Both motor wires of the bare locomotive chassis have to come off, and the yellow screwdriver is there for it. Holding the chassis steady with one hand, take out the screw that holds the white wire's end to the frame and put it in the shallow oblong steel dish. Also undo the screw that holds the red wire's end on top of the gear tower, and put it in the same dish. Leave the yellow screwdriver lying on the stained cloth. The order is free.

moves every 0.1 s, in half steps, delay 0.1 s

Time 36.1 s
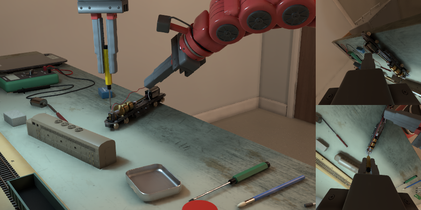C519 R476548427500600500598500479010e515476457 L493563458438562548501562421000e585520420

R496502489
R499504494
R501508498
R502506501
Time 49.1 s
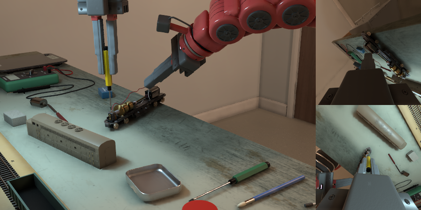C519 R476548427500600500402500521010e507459461 L493563458438562548501561421000e585520420

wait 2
R503498500
hold
R501498496
R495500491
R494502488
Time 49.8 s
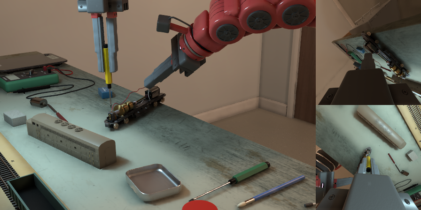C519 R476547427500600500402500521010e507458461 L493563458438562548501561421000e585520420

R495506491
R497512490
R494518488
R493518489
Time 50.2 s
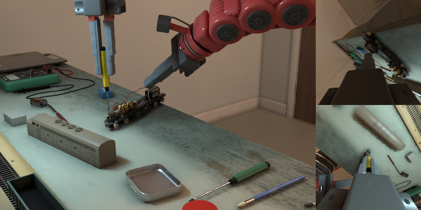C519 R475548426501600500402500521010e506460459 L493563458438562548501561421000e585520420

hold
R498504496
hold
hold
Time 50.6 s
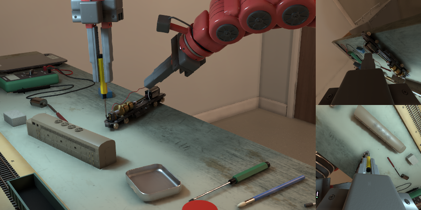C519 R474551424500600500402500521010e506463457 L493563458438562548501562421000e585520420

hold
R503496500500500500509
R502496501
R507490508
R512486517
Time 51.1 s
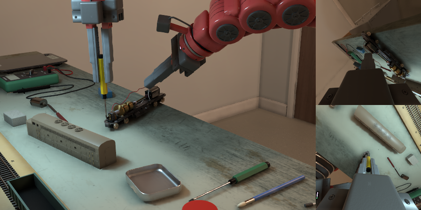C519 R474551424500600500402500521010e506462457 L493563458438562548501561421000e585520420

hold
R507492513
R506498505
hold
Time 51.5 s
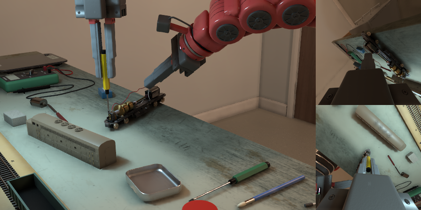C519 R475549426500600500402500521010e506460460 L493563458438562548501561421000e585520420

hold
hold
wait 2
R501498498500500500490
hold
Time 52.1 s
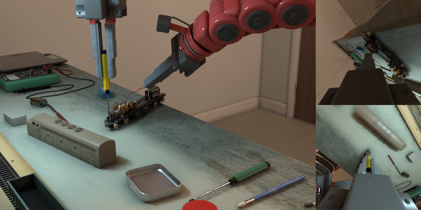C519 R475550426500600500402500521010e506460460 L493563458438562548501561421000e585520420

hold
R501496498
R501488498
R502482501
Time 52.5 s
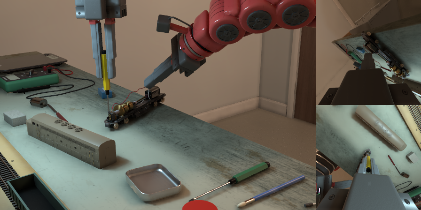C519 R475550426500600500402500521010e506460460 L493563458438562548501561421000e585520420

R505484507
R510490510
hold
R508498506
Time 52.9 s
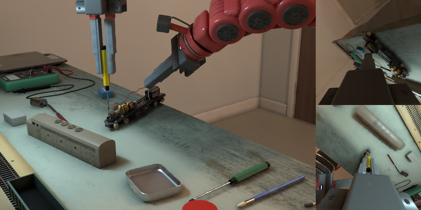C519 R476548427500600500402500521010e507459461 L493563458438562548501561421000e585520420

R503502502
R503506502
R502506501
R502504501
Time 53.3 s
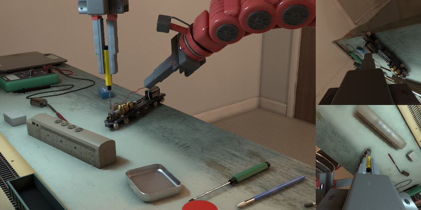C519 R476548427500600500402500521010e507459461 L493563458438562548501561421000e585520420

hold
hold
R500498500
R500496500
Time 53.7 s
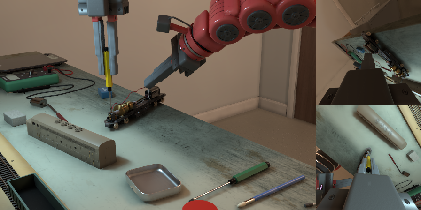C519 R476548427500600500402500521010e507459461 L493563458438562548501561421000e585520420

hold
hold
R502498501
R502500501
hold
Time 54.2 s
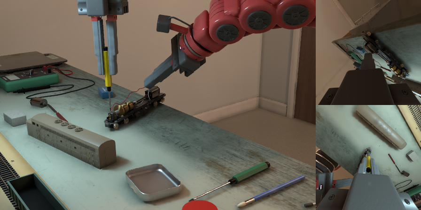C519 R476548427500600500402500521010e507459461 L493563458438562548501561421000e585520420

R503500500
hold
hold
R503498500
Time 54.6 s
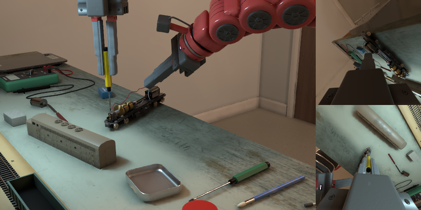C519 R476548427500600500402500521010e507459461 L493563458438562548501561421000e585520420

R503496500
hold
hold
R503498500
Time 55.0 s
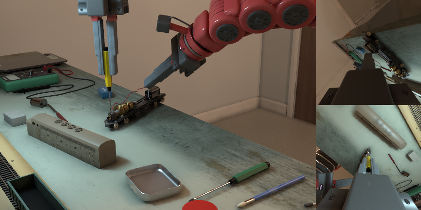C519 R476548427500600500402500521010e507459461 L493563458438562548501561421000e585520420

R503500500
R503502500
hold
hold
R502498501
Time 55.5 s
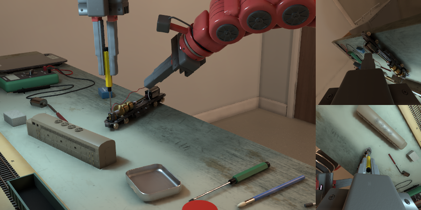C519 R476548427500600500402500521010e507459461 L493563458438562548501561421000e585520420

R502496501
hold
hold
hold
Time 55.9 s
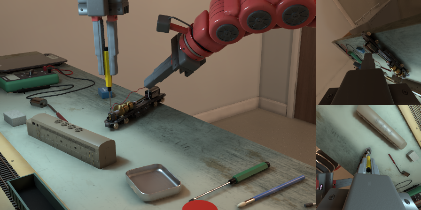C519 R476548427500600500402500521010e507459461 L493563458438562548501561421000e585520420

R501500498
hold
hold
R502500501
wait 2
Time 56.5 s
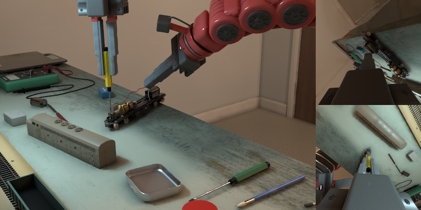C519 R476548427500600500402500521010e507459461 L493563458438562548501561421000e585520420

R502500501500470500500
R503500500500442500500
R503500500500418500500
R503500500500410500500
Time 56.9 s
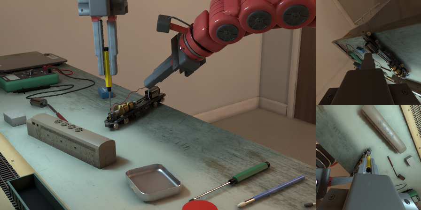C519 R476548427500600500400500503010e507459461 L493563458438562548501561421000e585520420

R502500501500408500500
R502500501500406500500
R503500500500406500500
R503500500500410500500
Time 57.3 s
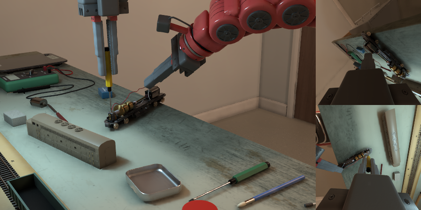C519 R476548427500600500411500454010e507459461 L493563458438562548501561421000e585520420

R502500501502434501500
hold
hold
R502500501500496500500
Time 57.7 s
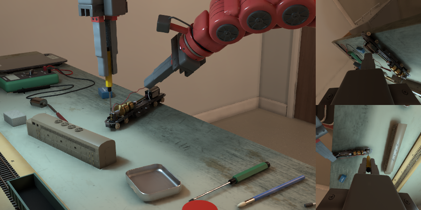C519 R476549427500600500432500426010e507459461 L493563458438562548501561421000e585520420

hold
hold
R503500500
hold
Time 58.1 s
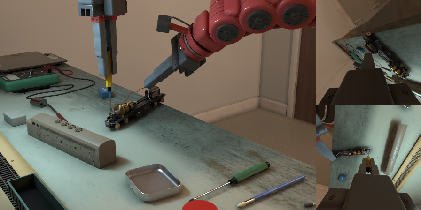C519 R476549427500600500433500426010e507459461 L493563458438562548501561421000e585520420

hold
R503494500
R503488500
R502486501
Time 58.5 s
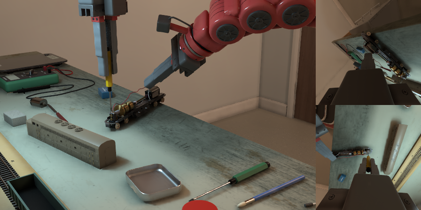C519 R476548427500600500433500426010e507459461 L493563458438562548501561421000e585520420

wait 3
R503498500
hold
R504500498
R506502499
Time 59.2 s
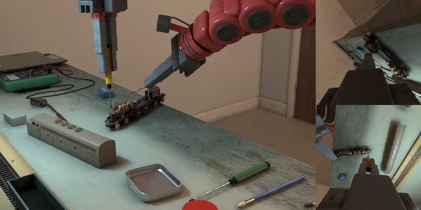C519 R476547427500600500433500426010e507458461 L493563458438562548501561421000e585520420

R507502498500520500500
R506500499500554500500
R504498498500586500500
R503498500500604500500
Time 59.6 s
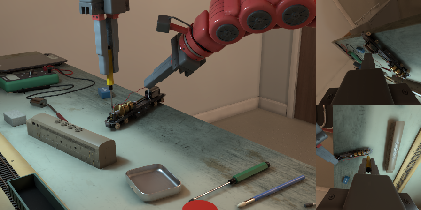C519 R477548427500600500422500438010e507458461 L493563458438562548501561421000e585520420

R503498500500612500500e500506500 Le496500502
R502498501500614500500
R500498500500596500500
R502500501500562500500
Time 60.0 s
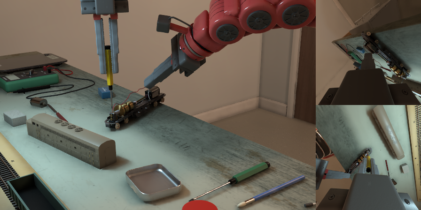C519 R477548427500600500400500494010e507458461 L493563458438562548501561421000e585520420

R503502500
hold
hold
R503502500
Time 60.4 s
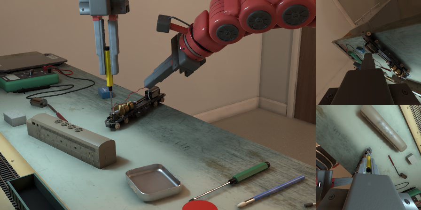C519 R477548427500600500401500514010e507459461 L493563458438562548501561421000e585520420

hold
hold
hold
R502498501
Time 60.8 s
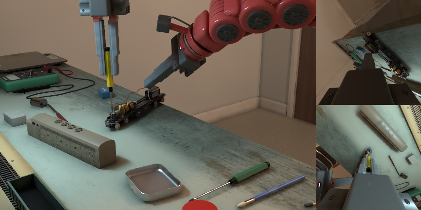C519 R477548427500600500401500514010e507459461 L493563458438562548501561421000e585520420

R500496500
hold
hold
R503498500
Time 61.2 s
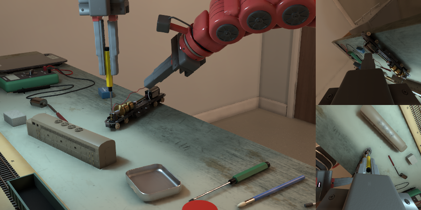C519 R477548427500600500401500514010e507459461 L493563458438562548501561421000e585520420

R503500500
hold
R502500501
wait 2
R502498501
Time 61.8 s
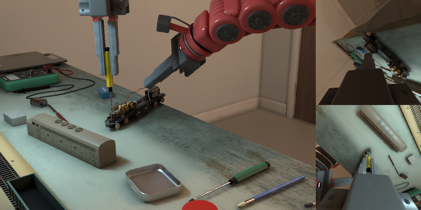C519 R477548427500600500401500514010e507459461 L493563458438562548501561421000e585520420

R502496501
hold
R503496500
R503498500
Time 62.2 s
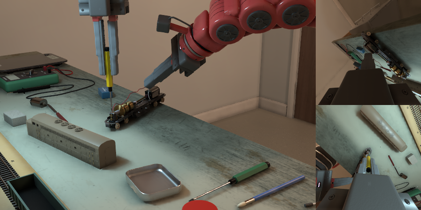C519 R477548427500600500401500514010e507459461 L493563458438562548501561421000e585520420

R503500500
hold
R503500500
hold
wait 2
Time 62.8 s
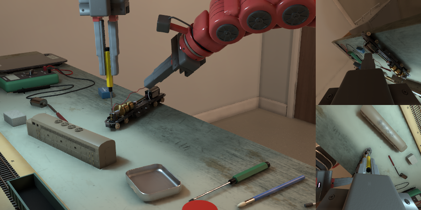C519 R477548427500600500401500514010e507459461 L493563458438562548501561421000e585520420

R502500501500478500500
R502500501500454500500
R502500501500436500500
R503500500500432500500
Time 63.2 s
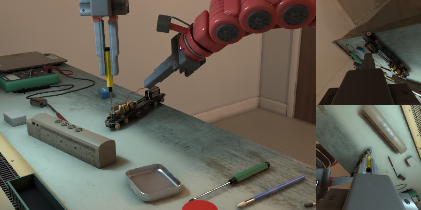C519 R477548427500600500400500504010e507459461 L493563458438562548501561421000e585520420

R503500500500448500500
hold
hold
hold
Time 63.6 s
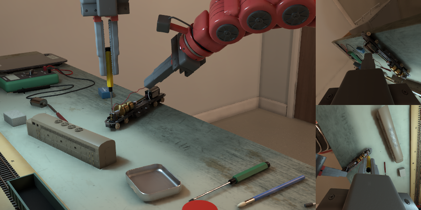C519 R477548427500600500403500474010e507459461 L493563458438562548501561421000e585520420

hold
hold
R502494501
R502488501
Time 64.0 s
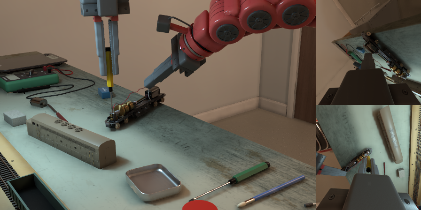C519 R477548427500600500404500473010e507459461 L493563458438562548501561421000e585520420

hold
hold
hold
R503496500
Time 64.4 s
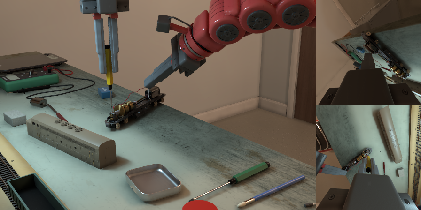C519 R477547427500600500404500473010e507458462 L493563458438562548501561421000e585520420

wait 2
R503500500
R503502500500506500500
R503502500500542500500
R503500500502574501500
